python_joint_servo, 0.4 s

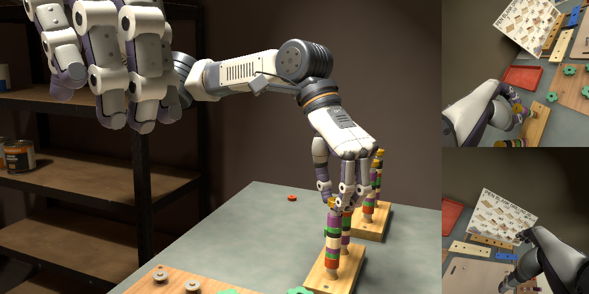R joints 79 6 -67 80 -140 94 -118, 633 53 355, 0 0 -100, 100 0 0, 96, tips 15 -12 123, 21 106 124, 4 106 125, -13 107 122, -28 104 102. L joints 17 50 -5 87 59 -65 -16, 566 457 152, 0 1 -100, -97 26 0, 17, tips 15 -30 124, 24 -62 126, 6 -63 125, -9 -41 58, -21 -40 52. Torso joints 855. Camera 870 -72 387, -70 67 -25, 69 72 0
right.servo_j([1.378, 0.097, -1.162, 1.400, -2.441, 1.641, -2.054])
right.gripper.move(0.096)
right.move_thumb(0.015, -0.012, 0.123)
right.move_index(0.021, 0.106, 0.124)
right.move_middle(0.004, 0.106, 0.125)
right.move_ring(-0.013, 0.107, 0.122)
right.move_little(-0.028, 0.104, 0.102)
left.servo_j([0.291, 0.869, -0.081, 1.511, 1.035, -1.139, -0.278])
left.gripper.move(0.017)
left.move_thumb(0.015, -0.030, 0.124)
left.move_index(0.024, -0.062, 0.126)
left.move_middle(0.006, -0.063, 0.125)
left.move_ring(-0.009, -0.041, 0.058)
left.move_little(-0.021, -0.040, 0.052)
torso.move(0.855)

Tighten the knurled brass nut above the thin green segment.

right.servo_j([1.381, 0.096, -1.161, 1.399, -2.440, 1.643, -2.054])
left.servo_j([0.645, 0.826, -0.251, 1.035, 1.437, -1.523, -1.334])
left.gripper.move(0.003)
left.move_thumb(0.016, -0.042, 0.120)
left.move_index(0.022, -0.054, 0.124)
left.move_middle(0.006, -0.056, 0.123)
left.move_ring(-0.010, -0.042, 0.057)
torso.move(0.854)
